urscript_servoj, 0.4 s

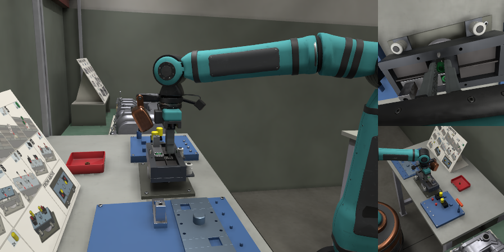R joints 8 -9 107 0 81 -23, 561 -72 975, 0 0 -100, -26 96 0, 13. Camera 450 753 1241, 7 -97 -23, -100 -8 3
servoj([0.1421, -0.1545, 1.8696, 0.0001, 1.4215, -0.4087])
rq_move(224)

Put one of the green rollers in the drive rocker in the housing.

servoj([0.1436, -0.1532, 1.8876, 0.0002, 1.4014, -0.4100])
rq_move(255)
